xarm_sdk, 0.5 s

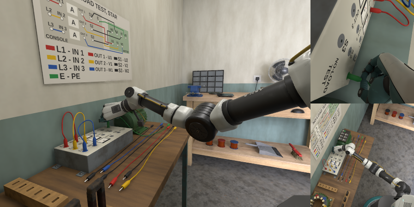R 722 -542 95, 68 -53 -51, 62 79 1, 0, tips 16 44 104, 20 54 107, 7 44 66, -10 41 57, -22 40 52. Base. Camera 291 123 306, 25 -95 -17, -97 -25 -2
arm.set_servo_cartesian([722.0, -541.6, 95.3, 179.2, 59.1, 141.1])
arm.set_gripper_position(0)
arm.move_thumb(15.6, 43.6, 104.4)
arm.move_index(19.5, 53.6, 106.6)
arm.move_middle(6.6, 43.9, 65.9)
arm.move_ring(-9.7, 41.1, 57.5)
arm.move_little(-21.6, 40.4, 52.3)
base.move(0.0, 0.0, 0.0)

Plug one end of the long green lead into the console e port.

arm.set_servo_cartesian([706.2, -528.3, 106.1, 180.2, 58.0, 141.9])
arm.set_gripper_position(90)
arm.move_thumb(17.8, 29.8, 106.4)
arm.move_index(17.7, 64.1, 108.0)
arm.move_middle(6.6, 43.1, 73.5)
arm.move_ring(-9.7, 39.9, 65.7)
arm.move_little(-21.2, 38.8, 59.9)
base.move(-0.1, 0.0, 0.0)
